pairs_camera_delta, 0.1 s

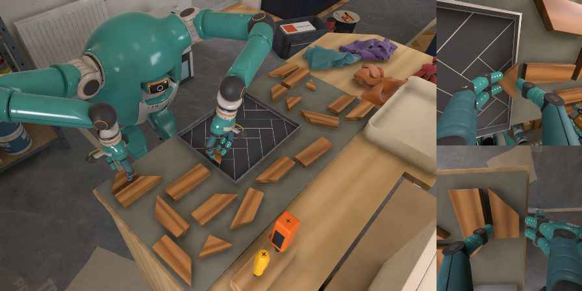R -302 78 972, -1 65 76, -72 -53 45, 53, tips 0 -35 146, 12 34 147, -12 34 147. L -6 21 1002, -19 77 61, -67 35 -65, 20, tips 0 19 145, 12 -19 146, -12 -19 146. Base. Camera 841, 1 -66 -76

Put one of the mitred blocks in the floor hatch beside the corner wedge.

R: position x=+1 y=+5 z=+1 rotation rx=+0.0 ry=-0.3 rz=-0.4 grip=+1 thumb thumb_x=+0 thumb_y=+0 thumb_z=+0 index index_x=+0 index_y=+0 index_z=+0 middle middle_x=+0 middle_y=+0 middle_z=+0 | L: position x=+0 y=+0 z=+0 grip=-14 thumb thumb_x=+0 thumb_y=-12 thumb_z=-5 index index_x=+0 index_y=+10 index_z=-3 middle middle_x=+0 middle_y=+11 middle_z=-4
